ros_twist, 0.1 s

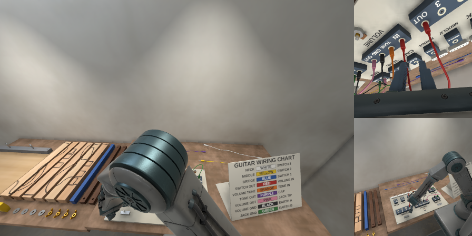R 319 338 137, 55 -24 -80, 55 82 13, 21. Base. Camera 12 154 770, 85 5 -53, 6 -100 0

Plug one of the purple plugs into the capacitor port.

twist: {linear: {x: 0.104, y: 0.208, z: 0.057}, angular: {x: 0.41, y: 0.07, z: -0.16}}
gripper: {position: 0.021}
cmd_vel: {linear: {x: 0.000, y: 0.000}, angular: {z: 0.00}}
